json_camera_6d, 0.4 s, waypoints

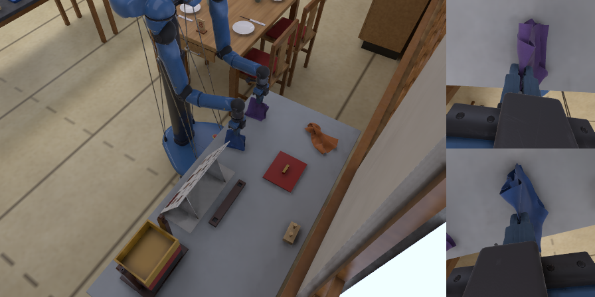R 77 -88 1802, 1 58 82, -65 63 -43, 3. L 222 -289 1946, 1 58 81, -65 63 -43, 9. Base. Camera 1531, 0 -58 -82
{"right": {"position": [0.077, -0.088, 1.802], "rotation": [0.762, 0.523, -0.383, -0.648, 0.626, -0.433], "gripper": 0.003}, "left": {"position": [0.222, -0.289, 1.946], "rotation": [0.761, 0.522, -0.384, -0.648, 0.625, -0.434], "gripper": 0.009}, "base": [0.000, 0.000, 0.000]}

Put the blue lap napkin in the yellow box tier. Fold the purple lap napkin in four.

{"right": {"position": [0.053, -0.121, 1.758], "rotation": [0.386, 0.687, -0.615, -0.913, 0.379, -0.149], "gripper": 0.000}, "left": {"position": [0.205, -0.319, 1.897], "rotation": [0.389, 0.688, -0.613, -0.913, 0.374, -0.160], "gripper": 0.004}, "base": [0.000, 0.000, 0.000]}
